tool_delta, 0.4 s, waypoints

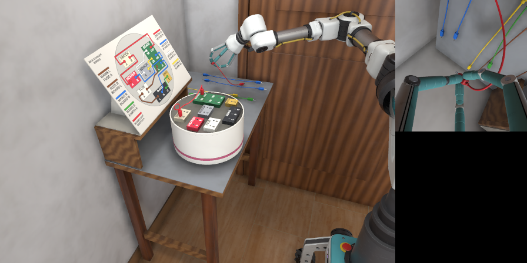R 35 647 1356, -56 70 45, -46 20 -87, 3, tips 0 -4 196, 10 4 198, -9 2 198. Base. Camera 1553, -4 61 79, 100 7 0

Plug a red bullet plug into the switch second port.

R515526384508510583501t500508497i481491492m520492492 B500500500
